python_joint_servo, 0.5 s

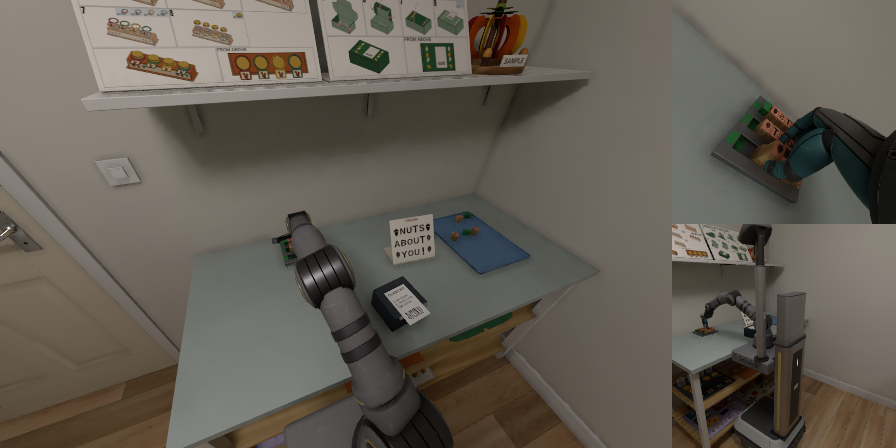R joints -17 49 -21 70 13 28 7, 672 33 70, 0 0 -100, 99 -15 0, 18, tips 13 18 104, 13 61 105, 5 37 62. Torso joints 471. Base. Camera 21 128 676, 74 -28 -62, -36 -93 0
arm.servo_j([-0.300, 0.851, -0.375, 1.215, 0.224, 0.488, 0.126])
arm.gripper.move(0.018)
arm.move_thumb(0.013, 0.018, 0.104)
arm.move_index(0.013, 0.061, 0.105)
arm.move_middle(0.005, 0.037, 0.062)
torso.move(0.471)
base.move(0.000, 0.000, 0.000)

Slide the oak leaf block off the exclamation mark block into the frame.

arm.servo_j([-0.297, 0.862, -0.371, 1.215, 0.226, 0.475, 0.126])
arm.gripper.move(0.012)
arm.move_thumb(0.013, 0.022, 0.104)
arm.move_index(0.013, 0.057, 0.105)
